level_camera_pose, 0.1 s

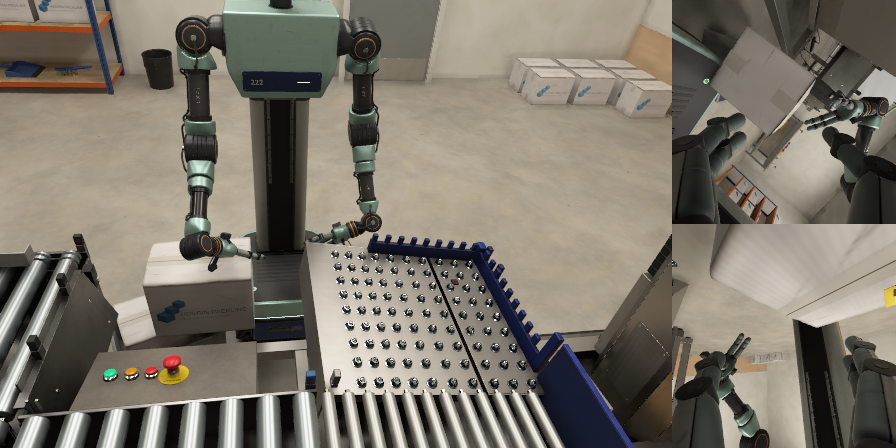R -239 1017 1143, 41 59 69, -85 -3 53, 126, tips 0 -75 146, 12 74 147, -12 74 147. L -24 1069 1227, -92 30 -27, -9 -80 -60, 84, tips 0 52 145, 12 -50 147, -12 -50 147. Camera 1613, 4 62 79, 100 -7 0
R440754536541559569415497553126t500500500i500500500m500500500 L494767557408530473491420440084t500500500i500500500m500500500

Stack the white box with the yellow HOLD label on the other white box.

R441758538526565572410489542126 L496768557409533475487419443085
